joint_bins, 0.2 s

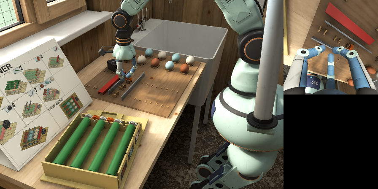R joints -9 26 108 -4 39 101, 462 66 95, 1 -3 -100, 3 -100 3, 18, tips 0 -25 147, 11 7 146, -11 7 146. Torso joints 291. Base. Camera -12 955 650, 34 -77 -55, -91 -41 0

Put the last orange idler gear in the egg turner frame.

152 132 122 151 129 92 33 128 128 128 128 128 128 128 128 128 128 128 128 128
